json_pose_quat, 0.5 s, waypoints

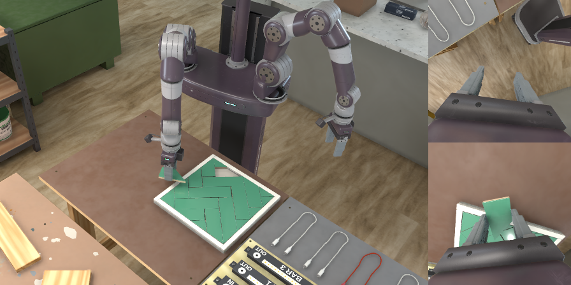R 386 -47 70, 1 0 -100, -97 -26 -1, 51. L 108 469 212, 0 0 -100, -78 -62 0, 66. Base. Camera 1523 605 1382, -69 -29 -66, -44 90 6
{"right": {"position": [0.386, -0.047, 0.070], "rotation": [0.001, -0.793, 0.609, -0.005], "gripper": 0.051}, "left": {"position": [0.108, 0.469, 0.212], "rotation": [0.002, -0.901, 0.433, 0.000], "gripper": 0.066}, "base": [0.000, 0.000, 0.000]}

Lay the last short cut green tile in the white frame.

{"right": {"position": [0.277, 0.076, 0.067], "rotation": [0.000, -0.850, 0.527, -0.002], "gripper": 0.045}, "left": {"rotation": [0.002, -0.901, 0.433, -0.002]}}
